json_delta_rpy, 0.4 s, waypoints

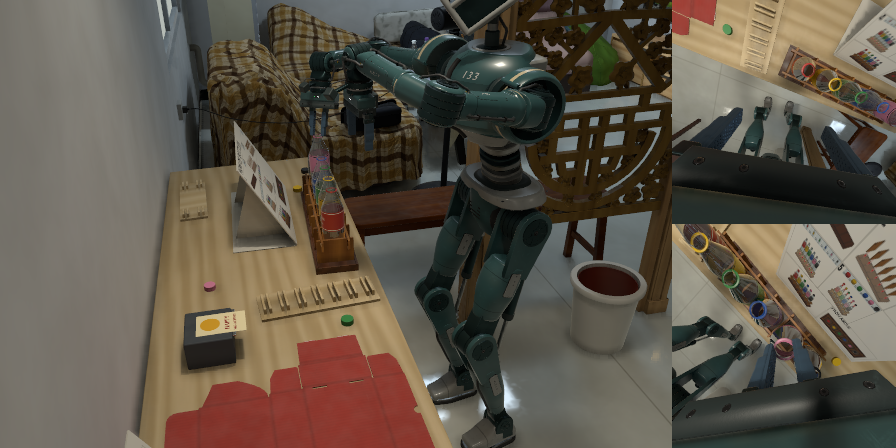R 426 -309 284, 19 23 -95, 78 -63 0, 24. L 413 25 380, 0 0 -100, 0 -100 0, 110. Base. Camera 952 1461 971, -27 -83 -48, -94 33 -4

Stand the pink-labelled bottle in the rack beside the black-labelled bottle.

{"right": {"position": {"x": 0.4, "y": -0.8, "z": -42.6}, "rotation": {"roll": -0.2, "pitch": 0.4, "yaw": 0.3}, "grip": 0.17}, "left": {"position": {"x": 0.1, "y": -0.1, "z": -0.1}}, "base": {"forward": 0.3, "left": 0.0, "turn_left": 0.0}}
